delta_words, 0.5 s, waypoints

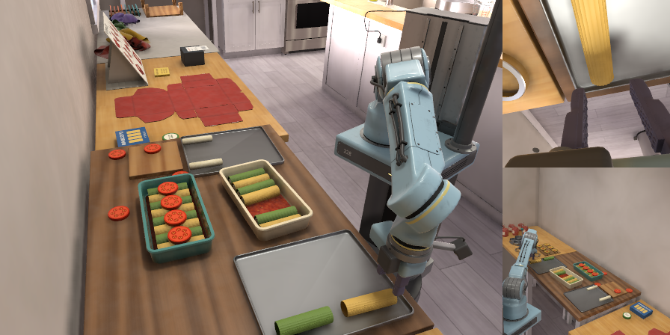R 253 546 465, 0 100 0, -28 0 96, 40. Camera 616, 0 54 84, 100 0 0

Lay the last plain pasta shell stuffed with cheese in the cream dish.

R left 9 down 44 near 1 tipaway 0
